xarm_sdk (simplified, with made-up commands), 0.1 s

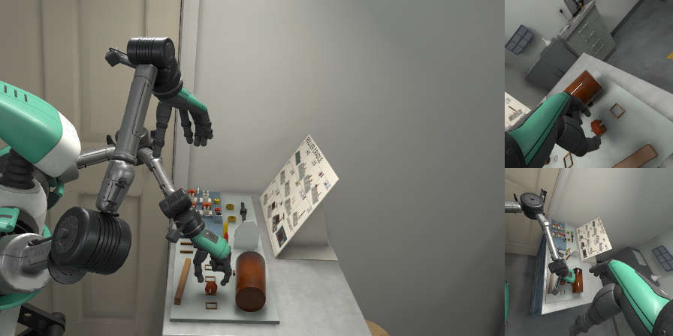R 404 -169 1305, 0 -1 -100, 70 71 -1, 96, tips 15 -12 123, 21 106 124, 4 106 125, -13 107 122, -28 104 102. L 530 -62 911, 2 7 -100, -94 35 0, 26, tips 16 -18 124, 15 -75 125, 7 -43 74, -10 -40 66, -22 -39 59. Base. Camera 260 -1162 1648, 28 89 -35, 96 -26 10
right.set_servo_cartesian([403.5, -169.0, 1305.0, -179.4, 0.4, 135.6])
right.set_gripper_position(850)
right.move_thumb(14.9, -12.1, 123.1)
right.move_index(21.1, 105.7, 124.2)
right.move_middle(4.0, 106.3, 125.3)
right.move_ring(-12.5, 106.7, 121.6)
right.move_little(-28.1, 104.4, 102.2)
left.set_servo_cartesian([529.9, -62.3, 911.4, 179.9, 4.1, -110.5])
left.set_gripper_position(226)
left.move_thumb(15.5, -18.4, 124.4)
left.move_index(15.2, -74.8, 125.3)
left.move_middle(6.7, -43.1, 73.8)
left.move_ring(-9.7, -40.5, 65.8)
left.move_little(-21.7, -39.3, 59.3)
base.move(0.0, 0.0, 0.0)

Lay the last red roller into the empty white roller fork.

right.set_servo_cartesian([403.7, -168.8, 1304.9, -179.4, 0.4, 135.6])
right.move_thumb(14.9, -12.0, 123.1)
left.set_servo_cartesian([529.2, -62.4, 896.0, 180.0, 4.1, -110.4])
left.set_gripper_position(229)
left.move_thumb(15.6, -18.4, 124.4)
left.move_index(15.3, -74.2, 125.3)
left.move_middle(6.7, -43.1, 73.9)
left.move_ring(-9.7, -40.4, 65.2)
left.move_little(-21.5, -39.3, 59.3)
